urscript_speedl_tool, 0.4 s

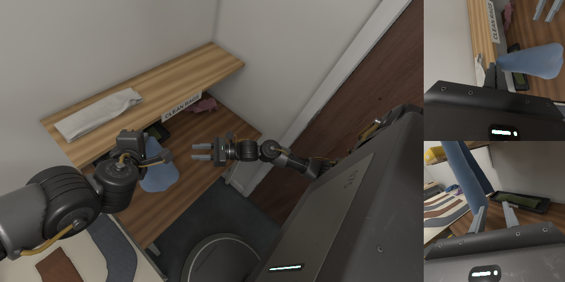R 22 676 407, -99 16 1, 1 0 100, 36. L -127 470 316, 1 51 86, 7 86 -51, 2. Camera 868, 11 82 56, 99 -13 0

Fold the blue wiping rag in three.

speedl(in_tool([-0.020, -0.005, 0.006, 0.00, -0.02, 0.00]), a=5) # right
rq_move(171) # right
speedl(in_tool([-0.005, -0.001, -0.002, -0.03, -0.01, 0.15]), a=5) # left
rq_move(255) # left
